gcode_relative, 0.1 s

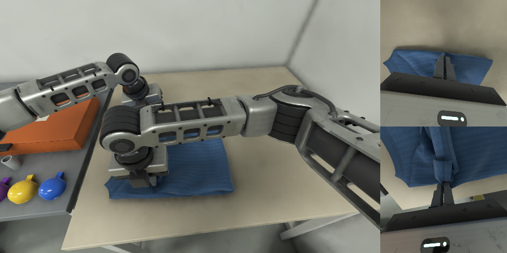R 297 101 518, 4 -2 -100, 10 -99 2, 4. L 543 126 519, 25 -18 -95, 9 -97 21, 3. Base. Head 0 48. Camera 119 0 923, 67 0 -74, 0 -100 0

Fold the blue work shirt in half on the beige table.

T1 G91 G1 X-0.2 Y6.3 Z-6.7 A-0.5 B0.5 C0.0 S5.9
T2 G91 G1 X0.1 Y6.8 Z-6.5 A-0.9 B0.4 C-0.2 S0.0
